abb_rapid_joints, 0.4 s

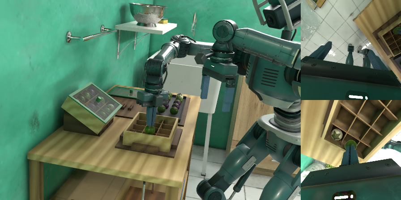R joints 95 10 -104 63 -79 81 -50, 558 -43 862, -1 1 -100, -98 -19 1, 2. L joints 111 45 -93 93 -74 101 -131, 476 223 1030, 0 0 -100, 0 -100 0, 110. Torso joints 316. Base. Camera 1053 1034 1318, -39 -87 -30, -92 38 9
T_ROB_R: MoveAbsJ [95.1,9.9,-103.9,62.5,-78.8,80.9,-49.8], vmax, fine, tool0;
T_ROB_R: g_MoveTo 2.0;
T_ROB_L: MoveAbsJ [111.1,44.5,-92.9,92.5,-74.4,101.2,-130.8], vmax, fine, tool0;
T_ROB_L: g_MoveTo 110.0;
Set_torso [315.8];
Set_base [0.0,0.0,0.0];

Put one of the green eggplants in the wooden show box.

T_ROB_R: MoveAbsJ [91.7,9.5,-105.2,61.5,-81.0,77.5,-50.0], vmax, fine, tool0;
T_ROB_R: g_MoveTo 0.0;
